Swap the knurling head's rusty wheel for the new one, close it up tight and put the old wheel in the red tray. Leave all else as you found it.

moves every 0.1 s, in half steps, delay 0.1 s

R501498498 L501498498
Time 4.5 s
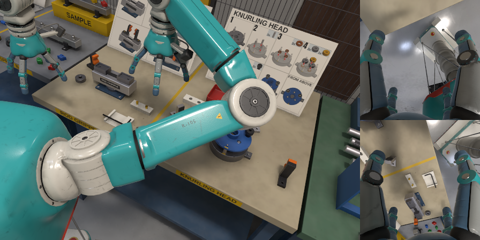C546 R497606389499600500400499506126t500427623i572500623m500572623r428500623e542585343 L413623396500600500600500493126t500573623i573500623m500427623r427500623e343588402

B497500497
B489500488
B478500474
B467500461
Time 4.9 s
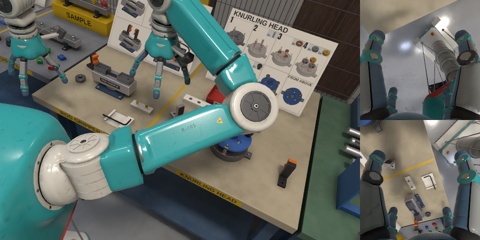C546 R498606382499600499400499509126t500427623i572500623m500572623r428500623e542585333 L415623391500600499599500490126t500573623i573500623m500427623r427500623e346588398

R500494491 B457500449
R501496494 B449500437
L501498498 B443500427
B439499418
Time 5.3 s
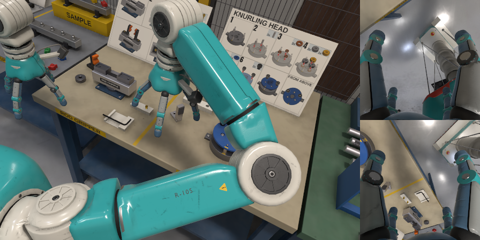C546 R503606345499600500403499523126t500427623i572500623m500572623r428500623e540585292 L422623366500600499597500476126t500573623i573500623m500427623r427500623e354588384

L501496498 B436499410
B435499403
R500496496 B436498402
B440497405
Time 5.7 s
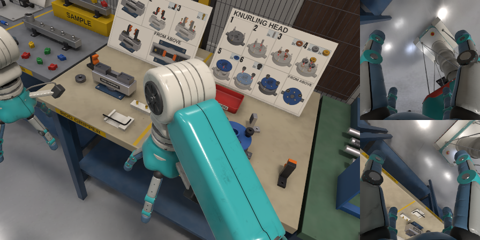C546 R502605298499600500409499541126t500427623i572500623m500572623r428500623e528585238 L427622334499600500591500458126t500573623i573500623m500427623r427500623e364588365

B445496410
B452495417
B462494426
R500498504 B472493437
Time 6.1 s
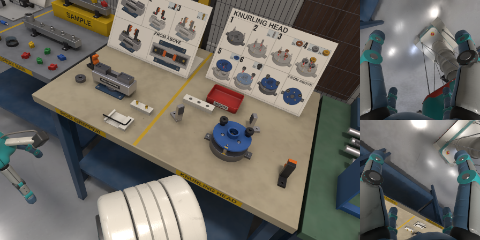C546 R496605261499600501416499555126t500427623i572500623m500572623r428500623e513585199 L428622309500600500583500444126t500573623i573500623m500427623r427500623e370588349

B483492450
R500498504 B495491463
L499498502 B508491471
B520490474
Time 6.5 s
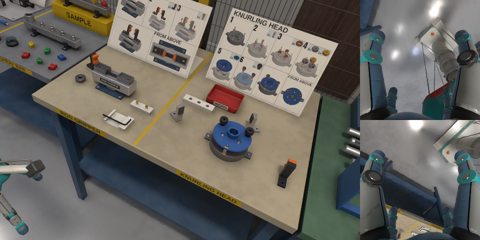C546 R496605245499600501423499564126t500427623i572500623m500572623r428500623e506585181 L433622300500600500576500435126t500573623i573500623m500427623r427500623e381588347

B532490476
B542490474
B551490465
B559489456
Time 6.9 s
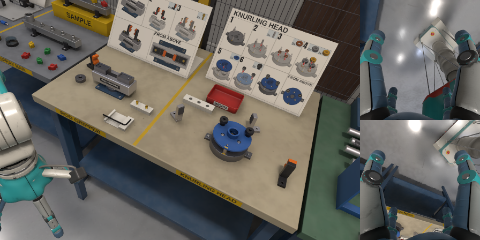C546 R508606240499600501433499575126t500427623i572500623m500572623r428500623e508585175 L453622304500600500566500425126t500573623i573500623m500427623r427500623e408588358

B564488450
B567487447
B567485448
B566484451
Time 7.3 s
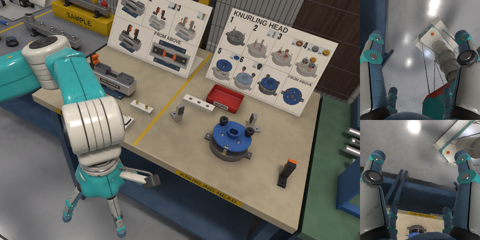C546 R524606232499600501451499587126t500427623i572500623m500572623r428500623e510585169 L485623306499600500548500412126t500573623i573500623m500427623r427500623e452588368

B562482456
B556481464
B548480474
B538479486
